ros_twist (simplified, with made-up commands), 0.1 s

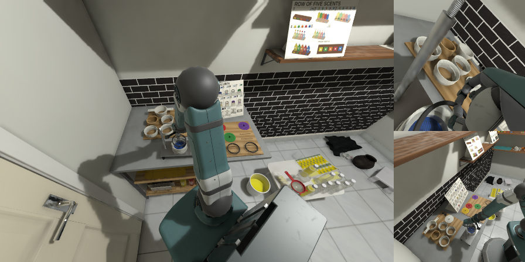R 505 -124 931, 3 0 -100, 95 -31 3, 0, tips 18 38 105, 21 52 108, 6 45 62. Base. Head -39 49. Camera 0 123 1598, 51 -42 -75, -63 -77 0

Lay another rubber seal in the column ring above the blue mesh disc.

twist: {linear: {x: 0.000, y: 0.013, z: -0.016}, angular: {x: -0.09, y: -0.10, z: 0.08}}
gripper: {position: 0.000}
thumb: {thumb_x: 0.000, thumb_y: 0.000, thumb_z: 0.000}
index: {index_x: 0.000, index_y: 0.000, index_z: 0.000}
middle: {middle_x: 0.000, middle_y: 0.000, middle_z: 0.000}
cmd_vel: {linear: {x: 0.000, y: 0.000}, angular: {z: 0.00}}
head: {pan: 0.00, tilt: 0.00}
